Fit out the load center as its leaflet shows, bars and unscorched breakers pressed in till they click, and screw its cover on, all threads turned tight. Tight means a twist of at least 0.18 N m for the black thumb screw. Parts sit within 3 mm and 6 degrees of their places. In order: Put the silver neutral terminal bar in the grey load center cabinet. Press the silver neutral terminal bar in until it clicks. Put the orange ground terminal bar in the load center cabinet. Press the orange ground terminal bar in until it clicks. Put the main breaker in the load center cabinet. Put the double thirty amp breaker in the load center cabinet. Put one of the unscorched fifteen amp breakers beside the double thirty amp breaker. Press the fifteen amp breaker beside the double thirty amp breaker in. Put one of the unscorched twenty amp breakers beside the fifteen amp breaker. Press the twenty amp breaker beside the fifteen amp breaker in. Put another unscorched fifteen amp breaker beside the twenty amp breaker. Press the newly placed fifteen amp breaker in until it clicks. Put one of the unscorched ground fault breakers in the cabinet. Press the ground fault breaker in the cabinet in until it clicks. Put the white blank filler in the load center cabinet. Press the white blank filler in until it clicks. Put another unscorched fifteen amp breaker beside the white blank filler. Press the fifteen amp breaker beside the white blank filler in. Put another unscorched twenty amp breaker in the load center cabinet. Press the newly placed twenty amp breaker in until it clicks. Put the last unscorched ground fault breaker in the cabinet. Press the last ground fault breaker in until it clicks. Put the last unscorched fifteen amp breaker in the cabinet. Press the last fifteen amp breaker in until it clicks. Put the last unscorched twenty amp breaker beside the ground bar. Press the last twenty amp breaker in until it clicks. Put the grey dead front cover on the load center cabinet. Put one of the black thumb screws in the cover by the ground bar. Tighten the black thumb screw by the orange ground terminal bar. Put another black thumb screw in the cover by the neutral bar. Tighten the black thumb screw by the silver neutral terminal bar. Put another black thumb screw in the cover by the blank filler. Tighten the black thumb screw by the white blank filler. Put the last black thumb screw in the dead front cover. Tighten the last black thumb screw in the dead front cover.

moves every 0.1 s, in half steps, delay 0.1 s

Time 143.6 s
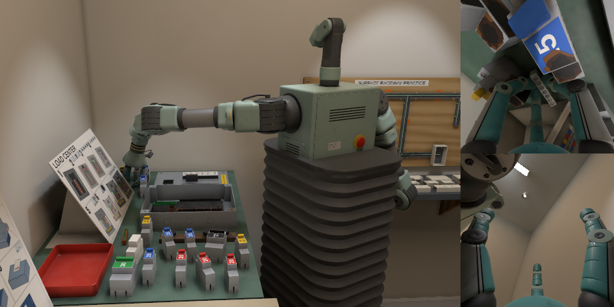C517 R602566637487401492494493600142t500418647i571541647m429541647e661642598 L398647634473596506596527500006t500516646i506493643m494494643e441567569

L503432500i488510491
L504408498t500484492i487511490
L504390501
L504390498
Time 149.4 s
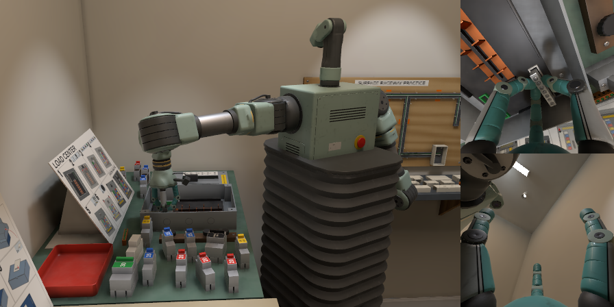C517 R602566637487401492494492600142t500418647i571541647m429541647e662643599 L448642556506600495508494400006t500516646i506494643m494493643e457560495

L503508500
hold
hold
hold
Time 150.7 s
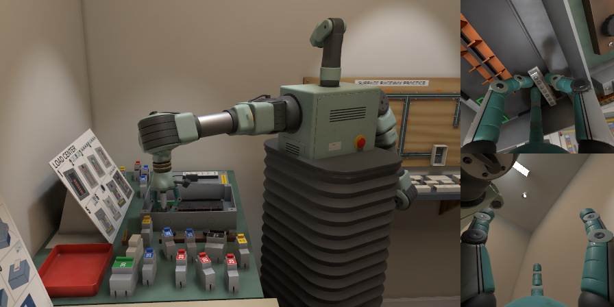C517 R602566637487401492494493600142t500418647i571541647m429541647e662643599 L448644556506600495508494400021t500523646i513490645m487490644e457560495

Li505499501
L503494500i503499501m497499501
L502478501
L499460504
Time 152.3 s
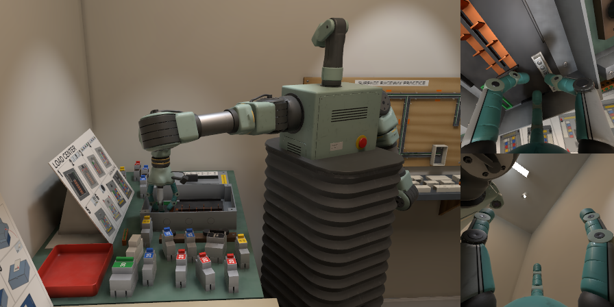C517 R603566637487401492494492600142t500418647i571541647m429541647e661643599 L444640560500600497508497400030t500522644i520488646m480488646e455559497

L500520503t500504505
L500502503t500504505
L499484502e514502483
L500466500e515502479
L501436498e517500475
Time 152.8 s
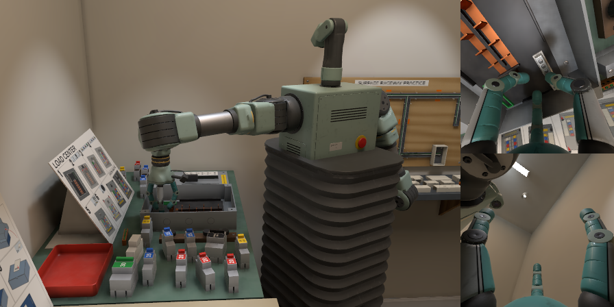C517 R602566637487401492494493600142t500418647i571541647m429541647e661643599 L444639561500600498507498400031t500524648i520488646m480488646e456560496

L505402496t500499498e515496479
L507390497t500498497
L506402499
L503432500t500499499
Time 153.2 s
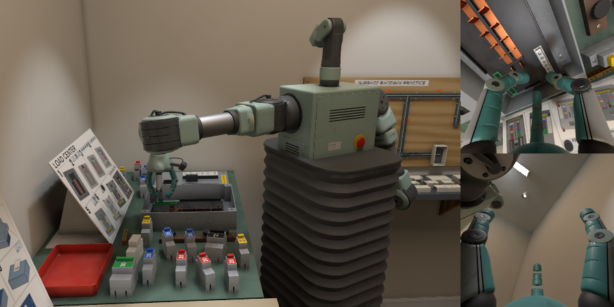C517 R602566637487401492494492600142t500418647i571541647m429541647e662642599 L444626561500600500507500400032t500525648i520488646m480488646e458559493

hold
hold
L504494498
hold
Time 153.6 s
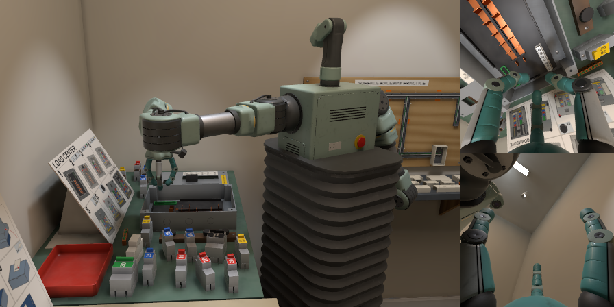C517 R601566637487401492494493600142t500418647i571541647m429541647e661642599 L444618561500600500507500400031t500524647i520488646m480488646e459558492

hold
B500500501
B496497509
B489490524
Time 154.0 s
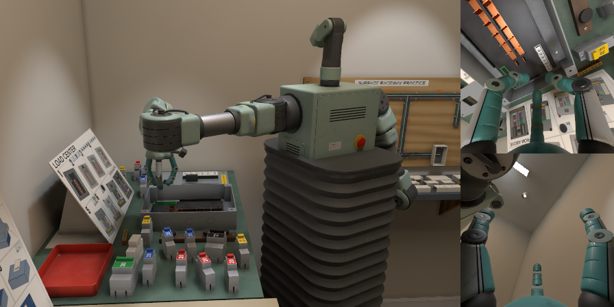C517 R601566637487401492494493600142t500418647i571541647m429541647e662642599 L444618560500600500508500400031t500524647i520488646m480488646e460558491

B482483541
B477478555
B474475564
B472473567
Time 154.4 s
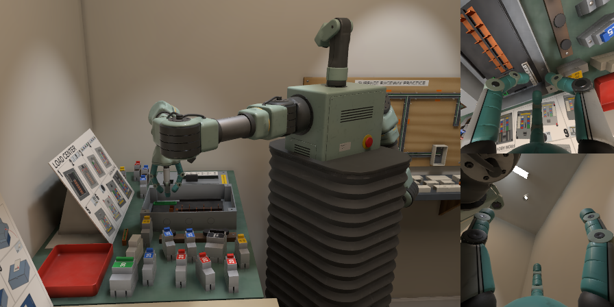C517 R602566636488401490483493598142t500418647i571541647m429541647e667642604 L454618542501600500518500402031t500524647i520488646m480488646e477558476

B473474565
B477477558
B482482546
B487488530
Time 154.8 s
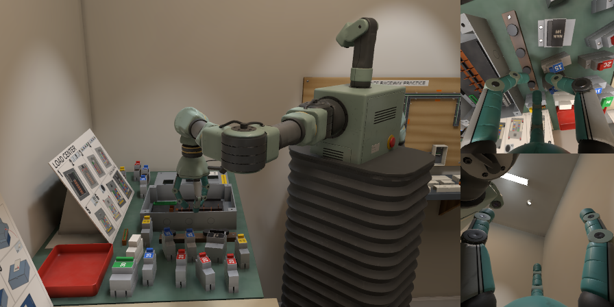C517 R605566634491401488463492593142t500418647i571541647m429541647e674642618 L479618512500600500538500408031t500524647i520488646m480488646e517558451

B494495513
hold
hold
hold
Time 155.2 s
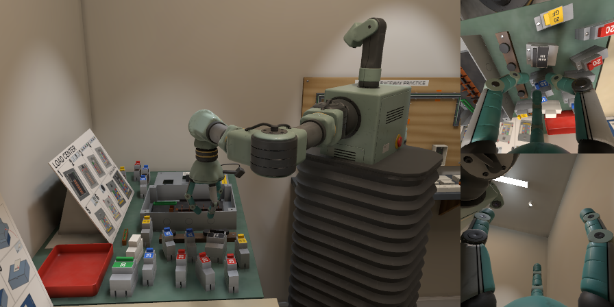C517 R606566634491401488460492591142t500418647i571541647m429541647e674642620 L485618507500600500542500409031t500524647i520488646m480488646e522558449

hold
hold
L489496505499504502500t500497500i498501500m502501500
L466500510499512502500t500496498i495503498m504503498
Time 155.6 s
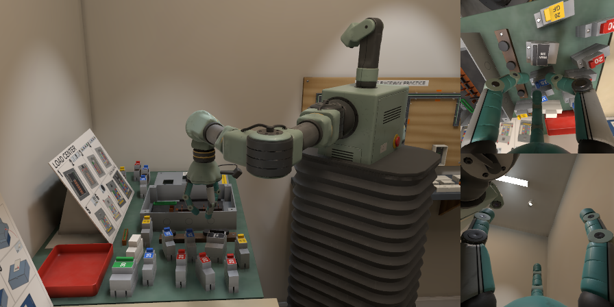C517 R605566634491401488460493591142t500418647i571541647m429541647e674642619 L484618508500600500542500409031t500524647i520488646m480488646e522558449

L432504520492540504500t500498500i498501500m502501500
L407506528488572506500t500495498i494504498m505503498
L390506535485602514500t500500501i501500501m499500501
L383506537485620518500t500496499i494504498m505503498
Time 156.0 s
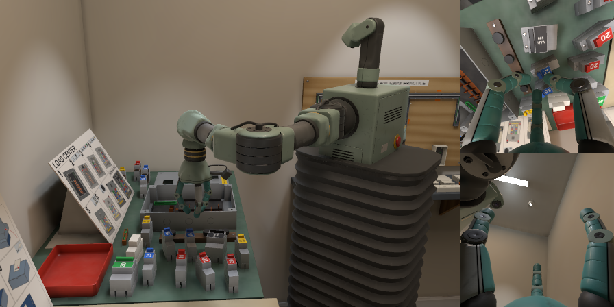C517 R605566634491401488460492591142t500418647i571541647m429541647e674642619 L474619510498600497523497403023t500520646i517490645m483490645e514558454

L381506536485632524500t500502501i503498501m498499501
L378506534489636526500m498499502
L377508533495638528500m497498502
L375508532500636527500i502499501
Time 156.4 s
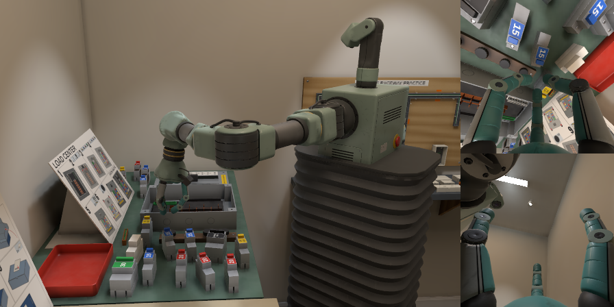C517 R605566634491401488460493591142t500418647i571541647m429541647e675642619 L450621517482598497445487418024t500520646i517490646m483490646e503559463

L378510531506626526500
L387514528508608523500
L411518523507576517500
L438522515505544511500
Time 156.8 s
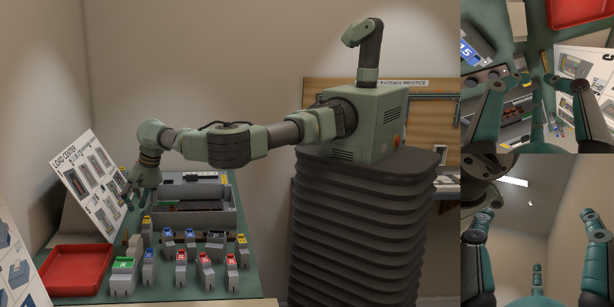C517 R605566634491401488460493591142t500418647i571541647m429541647e675642619 L432623522474595514408480466026t500521646i518489647m482490647e499560467

L468514507503518507500
L488506504
hold
hold
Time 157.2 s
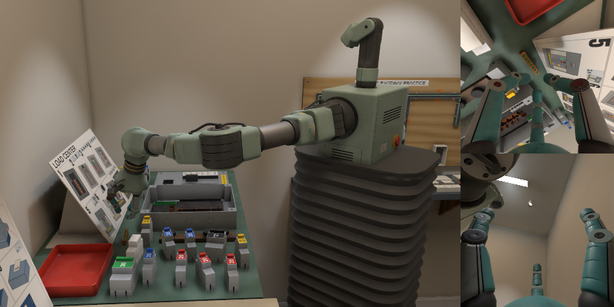C517 R605566634491401488460493591142t500418647i571541647m429541647e675642619 L423626524473594521404476484026t500521646i518489647m482490647e496562471

hold
hold
L500516500
L498540499e493502507
L498576499
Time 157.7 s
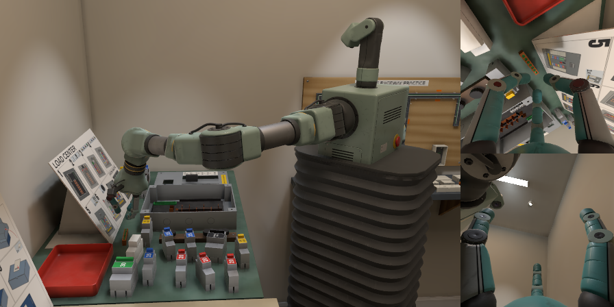C517 R605566634491401488460493591142t500418647i571541647m429541647e675642619 L423628524473594521404476484026t500521646i518489647m482490647e496562472

L499596502
L502596501
L503578500t500497500i496502500m504502500
L503544500502502501500t500496500m504503500
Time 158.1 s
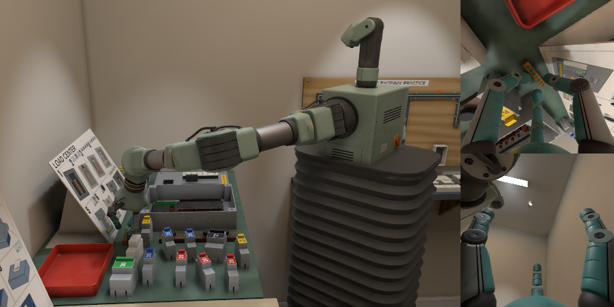C517 R605566634491401488460493591142t500418647i571541647m429541647e675642619 L422642524473594521404476484026t500521646i518489647m482490647e494565474

L504518498t500496500i496503500m504503500
Lt500501500i497502500m505503500
Li497502501
Lt500498499i501500500m502501499
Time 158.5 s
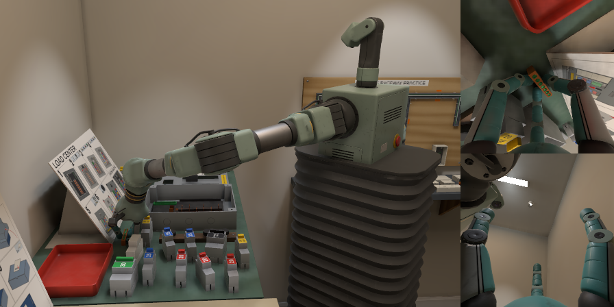C517 R605566634491401488460492591142t500418647i571541647m429541647e675642619 L423647524473594522404476484016t500520647i513493646m487493647e494567475

Lt500490497i494504497m508505495
Lt500484493i487508491m515509489
L502496501t500482491i482511488m518511487
L503480502i486512489m514512489
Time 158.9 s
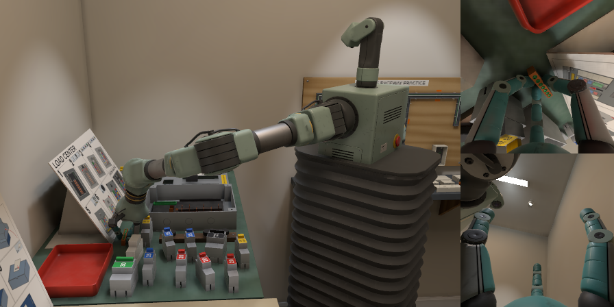C517 R605566634491401488460493591142t500418647i571541647m429541647e675642619 L423648524473594522404476485008t500516646i507493644m494493644e494567475

L502456501t500486493i491510493m509511493
L502418501t500489495i493507495m508508494
L505388503500496500500
L515372528501484498500t500488494i492508494m509509493
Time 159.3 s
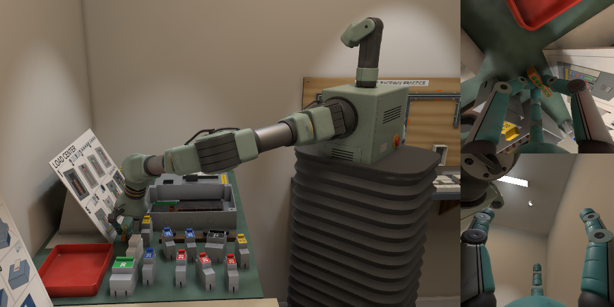C517 R605566634491401488460493591142t500418647i571541647m429541647e675642619 L422640524473594522404476485007t500516646i506493643m494493644e495564473

L525378559501466496500t500486494i490509493m511510492
L536410594502442490500t500484492i488510491m513511490
L542446620505420486500i487511490m514512489
L547476641509400484500
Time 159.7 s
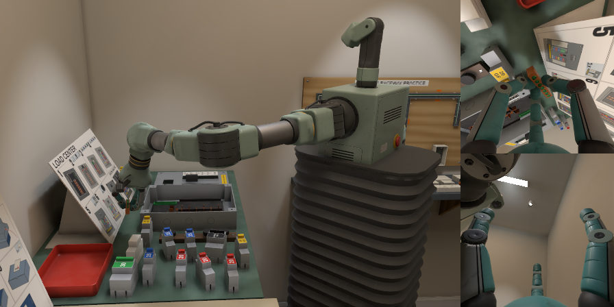C517 R605566634491401488460492591142t500418647i571541647m429541647e675642619 L426622534472594517409479463007t500516646i506493643m495493644e492561477

L554490653512390486500
R503498500 L557494658515384489500
L559494659517382490500e444512642
L559506659517386493500e453512646
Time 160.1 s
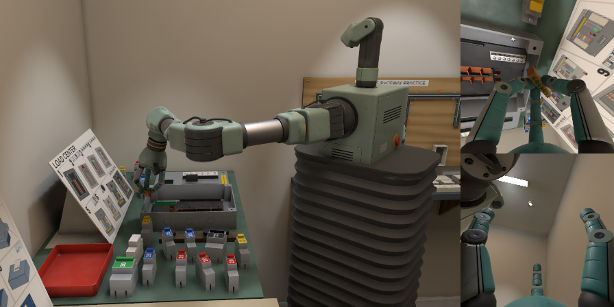C517 R605566634491401488460493591142t500418647i571541647m429541647e675642619 L435621560472596506448490415007t500516646i506493643m495493644e482563497

L557520655518394495500e463522653
L547552621514420498500
L532584576508452499500
L516594533504478501500
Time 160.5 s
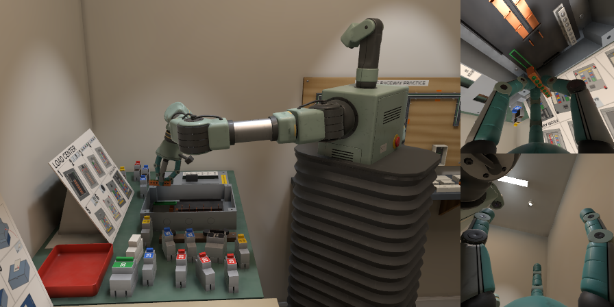C517 R605566634491401488460493591142t500418647i571541647m429541647e675643619 L443624582474597499498499400007t500516646i506493643m495493644e478566515

L508582510
L503550502
L503524500
hold
